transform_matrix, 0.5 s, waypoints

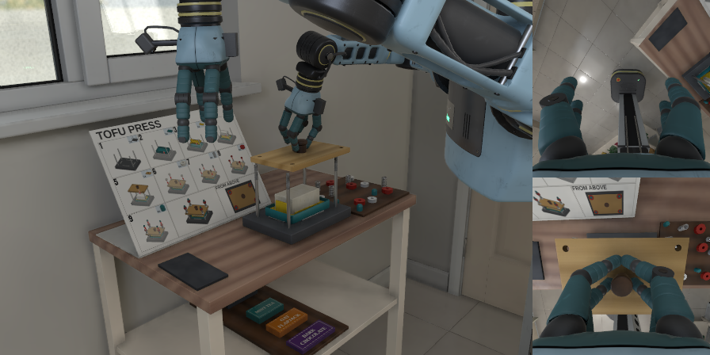R 392 -367 207, 23 -18 -96, -63 -77 0, 0, tips 19 -6 130, 19 7 131, -19 19 131, -19 -18 131. L 495 86 347, 0 0 -100, 0 -100 0, 112, tips 19 66 131, 19 -66 131, -19 -66 131, -19 66 131. Base. Camera 335 778 489, 11 -95 -31, -99 -10 -3
right matrix: 0.739 -0.634 0.226 0.392 -0.607 -0.773 -0.185 -0.367 0.292 -0.001 -0.956 0.207; gripper: 0.000; thumb: 0.019 -0.006 0.130; index: 0.019 0.007 0.131; middle: -0.019 0.019 0.131; ring: -0.019 -0.018 0.131
left matrix: 1.000 0.000 -0.002 0.495 0.000 -1.000 0.002 0.086 -0.002 -0.002 -1.000 0.347; gripper: 0.112; thumb: 0.019 0.066 0.131; index: 0.019 -0.066 0.131; middle: -0.019 -0.066 0.131; ring: -0.019 0.066 0.131
base: 0.000 0.000 0.000

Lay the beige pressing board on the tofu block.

right matrix: 0.739 -0.634 0.227 0.402 -0.606 -0.774 -0.185 -0.378 0.293 -0.001 -0.956 0.196; thumb: 0.019 -0.004 0.130; index: 0.019 0.004 0.128; middle: -0.019 0.012 0.129; ring: -0.019 -0.011 0.129
left matrix: 1.000 0.000 -0.001 0.495 0.000 -1.000 0.003 0.086 -0.001 -0.003 -1.000 0.347
